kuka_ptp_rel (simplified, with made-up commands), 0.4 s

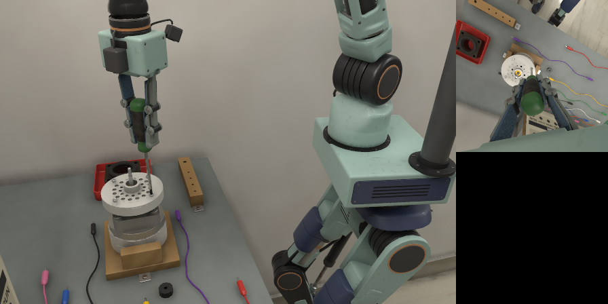R joints -33 19 -21 94 8 69 137, 489 143 296, -1 2 -100, -80 60 1, 26. Torso joints 386. Base. Camera 384 810 642, -6 -86 -51, -100 7 0

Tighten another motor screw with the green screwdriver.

PTP_REL {A1 -1.69, A2 0.51, A3 -2.13, A4 -0.30, A5 0.72, A6 0.24, A7 11.82}
GRIP(0.0)
